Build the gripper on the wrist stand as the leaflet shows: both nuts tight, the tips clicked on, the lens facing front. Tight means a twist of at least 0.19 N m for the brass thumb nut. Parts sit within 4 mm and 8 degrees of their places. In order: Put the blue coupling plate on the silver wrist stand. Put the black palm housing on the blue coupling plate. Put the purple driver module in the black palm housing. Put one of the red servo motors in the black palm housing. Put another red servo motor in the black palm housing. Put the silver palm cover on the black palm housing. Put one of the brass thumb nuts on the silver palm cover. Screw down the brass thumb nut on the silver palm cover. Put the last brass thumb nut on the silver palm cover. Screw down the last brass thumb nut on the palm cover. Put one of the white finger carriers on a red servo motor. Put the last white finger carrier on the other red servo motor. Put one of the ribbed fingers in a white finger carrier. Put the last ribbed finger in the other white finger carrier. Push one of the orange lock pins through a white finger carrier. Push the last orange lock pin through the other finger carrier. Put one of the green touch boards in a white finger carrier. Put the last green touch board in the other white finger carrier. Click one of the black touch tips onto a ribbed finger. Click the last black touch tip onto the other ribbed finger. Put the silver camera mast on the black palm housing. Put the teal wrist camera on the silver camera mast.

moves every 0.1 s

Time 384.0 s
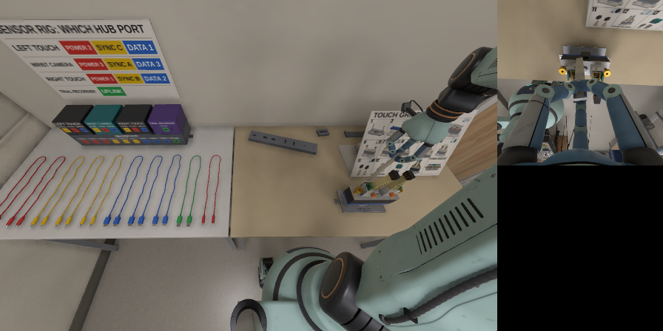C558 R618606327500600491588496453001t500493645i506500644m491507646e569508270 E500558

R515510491498510498500
R506508497499504499500
hold
R500500500
hold
R500500500500500499500
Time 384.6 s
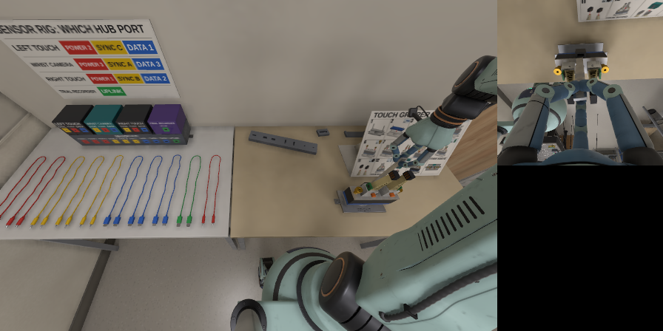C558 R620608326500599490585494448001t500493645i506500644m491507646e571508271 E500558

R501502499502502498500
R501503498505503498500
R501505499504502498500
R500506499
R500505501
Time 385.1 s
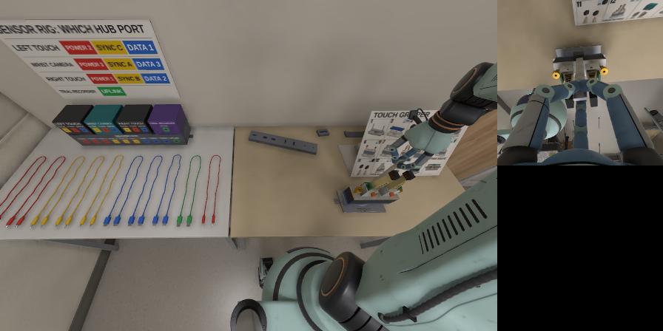C558 R621610325503600494583494445001t500493645i506500644m491507646e570508269 E500558

hold
R500500500
hold
hold
R500500500501502501500
R500500500501504502500
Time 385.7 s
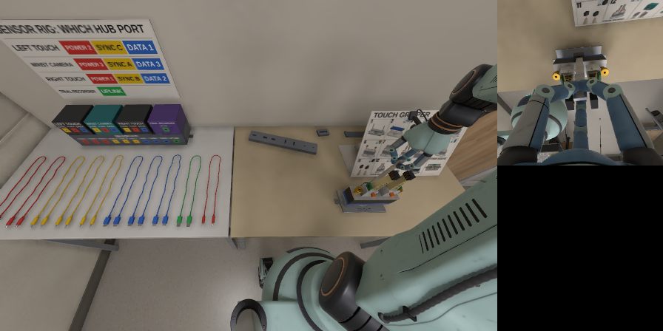C558 R621611325502600495582495443001t500493645i506500644m491507646e570508269 E500558

hold
hold
R500500500500501500500
R501500500500502500500
R501500500500502500500
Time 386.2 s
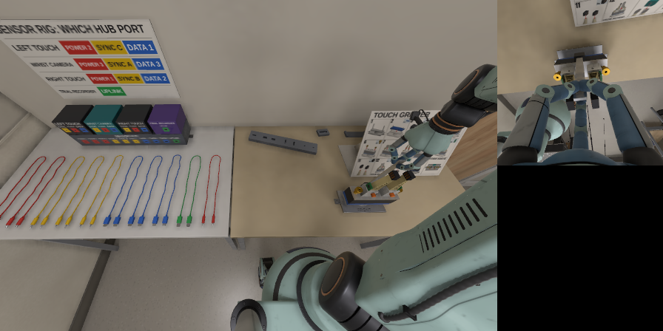C558 R621611325501600495580496441001t500493645i506500644m491507646e571508269 E500558

R500501500
R500503500
R500504500
R500504500
R500504499
